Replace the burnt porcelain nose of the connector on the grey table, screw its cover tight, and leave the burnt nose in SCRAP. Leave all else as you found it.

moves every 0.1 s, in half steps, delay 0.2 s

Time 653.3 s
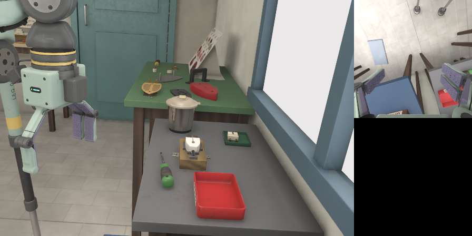C521 R454566361500600500533500594120e366522353

hold
B503503500
B511511500
B520521499
B526527499
B527528499
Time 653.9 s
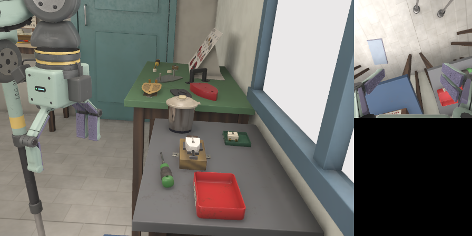C521 R459565363500600500533500594120e371522356

B521521500
B510511500
hold
hold
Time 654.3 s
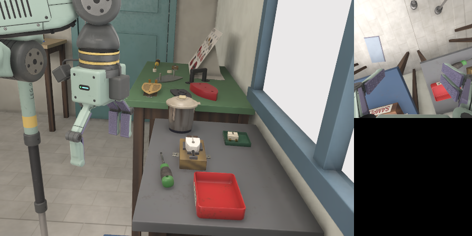C521 R470566369500600500533500594120e381522361

hold
hold
hold
hold
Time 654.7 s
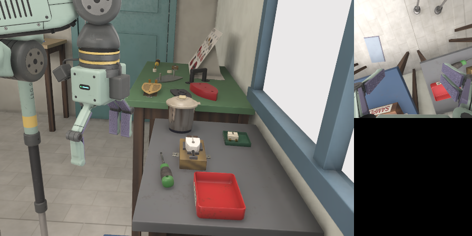C521 R470566369500600500533500594120e381522361

R504502506500508500460
R507504512500518500460
R514508522500534500460
R520512528500550500460
R522516533500568500460
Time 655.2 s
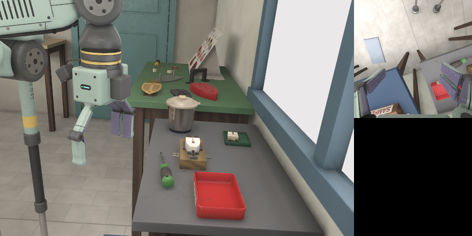C521 R470566370500600500538500592114e382522361

R523516536500578500460
R523518536500584500463
R522516533500586500500
R520516532501588498500
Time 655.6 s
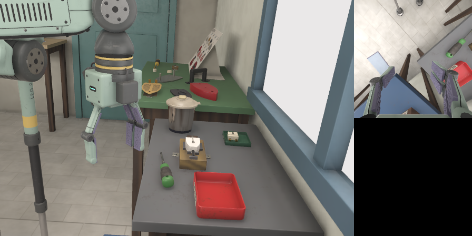C521 R475569377500600500579501562075e387516362

R519514529501586498500e520494501
R517514529501586498500e523502498
R517514529500588500500e525500499
R516514526500588500500e524508496
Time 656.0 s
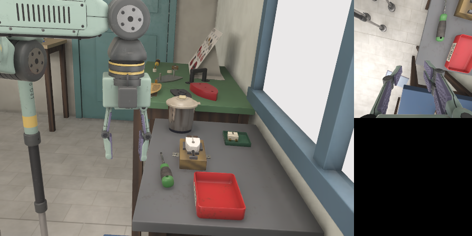C521 R479573383500600500600500505052e392514362

R518514527500588500500e528506498
R518516527500590500500e525502499
R515514528500586500500e524510496
R516512526501586498500e523508498
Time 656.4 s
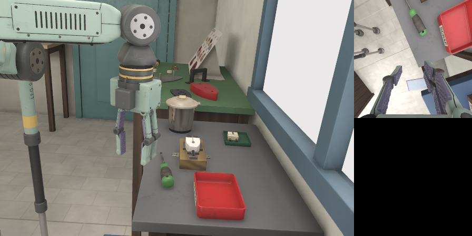C521 R482575388500600500588500452052e396515362

R516514526501586498500e523496503
R516514526500588500500e527508500
R517514529500590500500e527506500
R518514527500588500500e529494505
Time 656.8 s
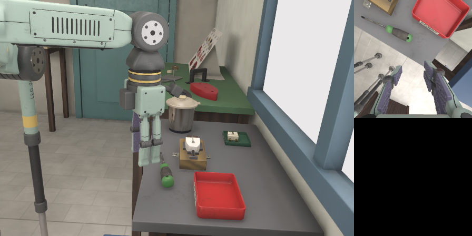C521 R486579394500600500537500407052e403515362

R518514527500588500500e528498503
R518516527500588500500e530514499
R518516527501586498500
R518516531500588500500
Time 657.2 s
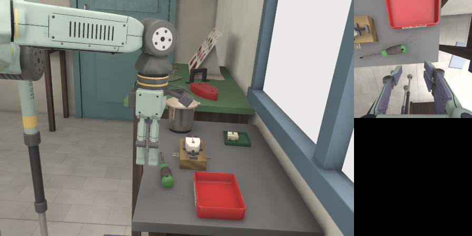C521 R490581400500600500477500403052e409516362

R520516532500586500500e532498507
R522518533500586500500e537516503
R523520534501584498500e538512505
R521520535500576500500e538498510
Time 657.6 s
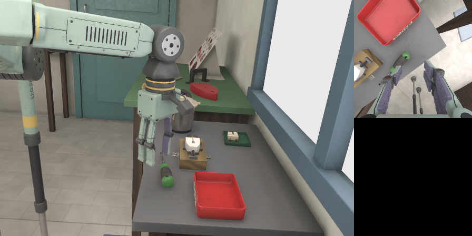C521 R494585406500600500425500433052e415516364

R519520534500564500500
R514516522500544500500
R509512513500528500500
R504506504500514500500
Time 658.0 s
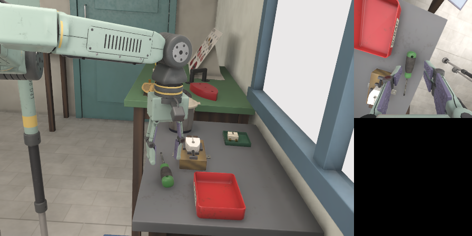C521 R498589413500600500403500477052e422516366

hold
hold
hold
hold
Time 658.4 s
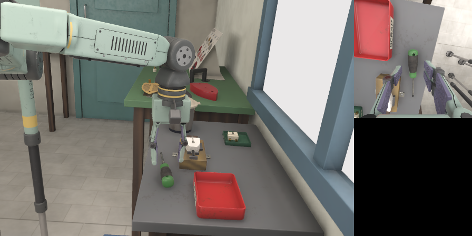C521 R499590414500600500401500486052e423515366

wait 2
R500508500
R500518500501498498500
R500530500
R498538499
R500540500
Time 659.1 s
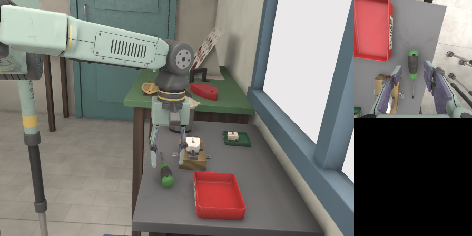C521 R499593414500600500401500486052e423517366

R500540500
R500532500
R500524500
R500512500
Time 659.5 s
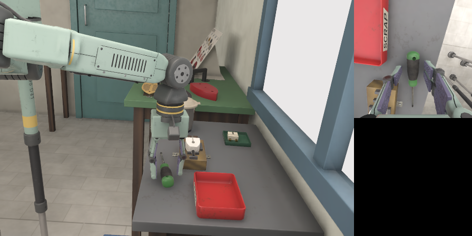C521 R499601414500600500401500485052e425521365

R500504500
hold
hold
R500500500500502500474
hold
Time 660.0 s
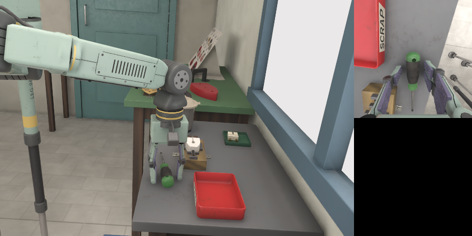C521 R499603414500600501401500485052e425521365

hold
hold
hold
hold
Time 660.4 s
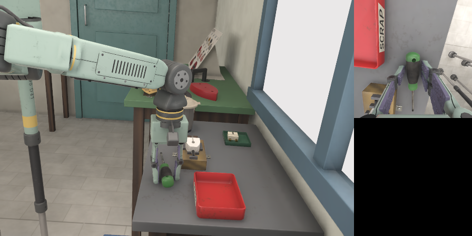C521 R499603414500600501401500486031e425521365

hold
hold
R500500500500500500495
hold
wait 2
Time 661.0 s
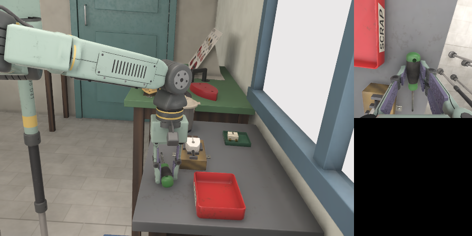C521 R499603414500600501401500486029e425521365

hold
R500488500
R501476498497500501500
R502464496496500500500
R505458494492502498500
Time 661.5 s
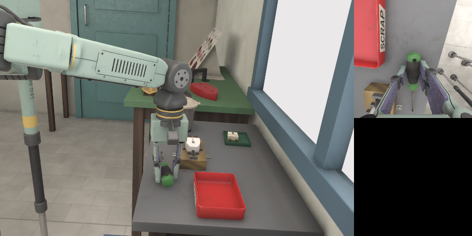C521 R499601413500600500401500486029e425520365

R512448477483506498500e505472512
R520444461474510498500e513488509
R528446449468512497500e524500510
R530452444465514498500e527492513
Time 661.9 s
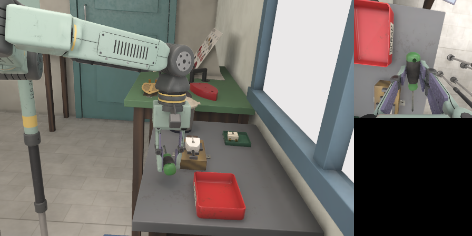C521 R501590409501599489401500490029e426515367

R532462440465512498500e528476520
R531474442470512498500e527474522
R528500458476508499500
R520518477483506498500
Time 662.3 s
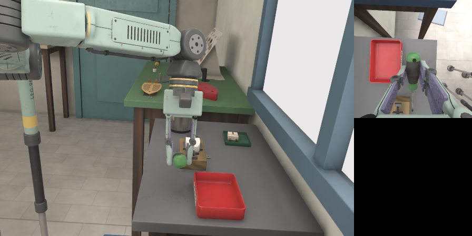C521 R507583398500594467400500499029e431512370

R512524499489502499500
R505516513
R499500520502500501500
R499484520509500500500
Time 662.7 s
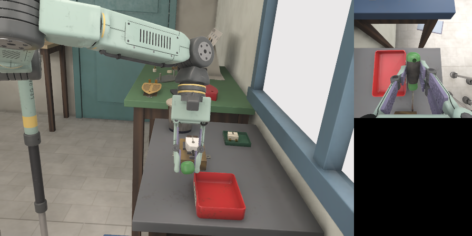C521 R510586396499591459400500501029e436512373

R499462529516500499500
R501446543522500500500
R501436561529500501500
R500438567531500500500
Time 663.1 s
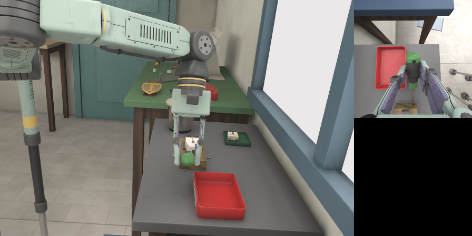C521 R510580401500594466400500502030e435511373

R501446574531500500500
R501456579531500500500
R501470579529500501500
R502482568524500501500
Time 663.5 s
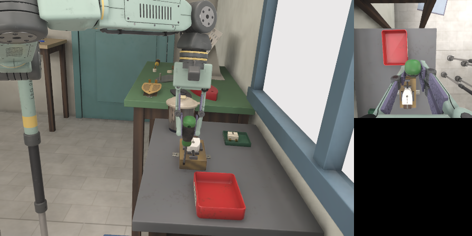C521 R510568416500599486400500502029e435510374

R501490552518500500500
R500496531513500500500
R499500515
R499500506505500498500
